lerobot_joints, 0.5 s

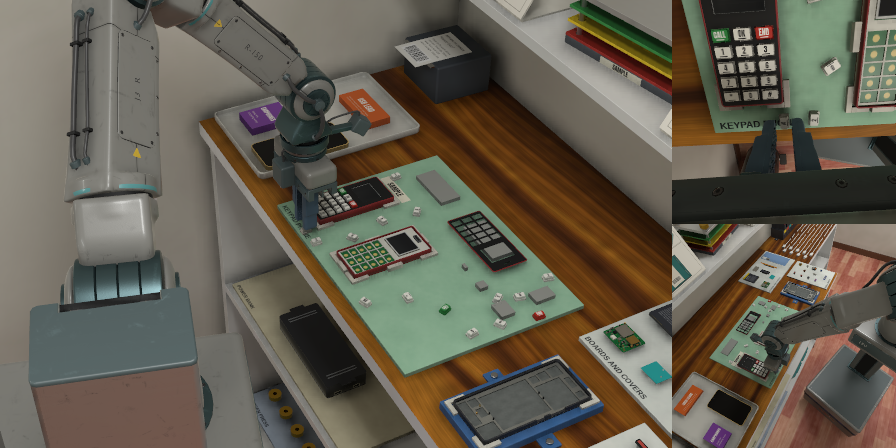R joints 2 48 -41 110 48 41 1, 464 -261 38, 0 0 -100, -95 -30 0, 15. Torso joints 566. Base. Camera -818 -54 1094, 76 -15 -64, -19 -98 0
{"j1.pos": 2.0, "j2.pos": 47.9, "j3.pos": -40.6, "j4.pos": 109.9, "j5.pos": 47.9, "j6.pos": 40.9, "j7.pos": 0.6, "grip.pos": 14, "t1.pos": 566.2, "forward.pos": 0.0, "left.pos": 0.0, "turn_left.pos": 0.0}

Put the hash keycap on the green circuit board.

{"j1.pos": 2.3, "j2.pos": 48.4, "j3.pos": -40.3, "j4.pos": 109.9, "j5.pos": 48.4, "j6.pos": 40.6, "j7.pos": 0.1, "grip.pos": 14, "t1.pos": 566.5, "forward.pos": 0.0, "left.pos": 0.0, "turn_left.pos": 0.0}
